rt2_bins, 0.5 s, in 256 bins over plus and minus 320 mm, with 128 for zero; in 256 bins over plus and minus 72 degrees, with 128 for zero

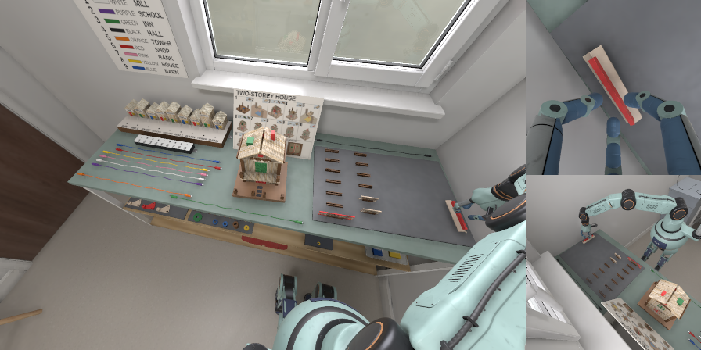R 468 -524 805, 1 -14 -99, 85 53 -7, 32, tips 0 -24 147, 21 12 147, -21 12 147. Base. Camera 43 225 1478, 53 11 -84, 21 -98 0

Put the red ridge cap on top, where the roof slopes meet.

0 127 127 120 128 128 127 198 128 128 128 128 128 128 128 128 128 128 128 128
